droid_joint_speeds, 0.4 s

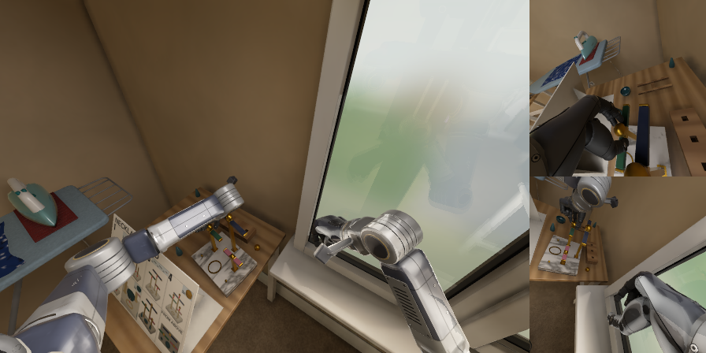R joints 42 34 -57 124 31 -100 13, 424 -121 1053, 0 0 -100, 91 42 0, 11, tips 15 29 124, 15 65 125, 6 43 74, -10 40 66, -22 39 60. L joints 29 60 -82 73 24 -104 124, 563 243 934, 13 -2 -99, -13 -99 0, 29, tips 15 -25 124, 23 -69 126, 6 -69 126, -10 -39 64, -21 -39 59. Torso joints 672. Base. Head 4 39. Camera 119 7 1544, 77 6 -63, 7 -100 0

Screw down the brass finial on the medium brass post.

[0.00, 0.00, 0.00, 0.01, 0.00, 0.00, 0.00, 0.89, 0.000, 0.000, 0.000, 0.000, 0.000, 0.000, 0.000, 0.000, 0.000, 0.000, 0.000, 0.000, 0.000, 0.000, 0.000, -0.38, 0.02, 0.39, -0.56, 0.08, -0.32, 0.55, 0.82, -0.001, -0.012, 0.000, 0.000, 0.018, 0.000, 0.000, 0.018, 0.000, 0.000, -0.002, 0.004, 0.000, 0.000, 0.000, 0.001, 0.000, 0.000, 0.000, 0.00, 0.00]
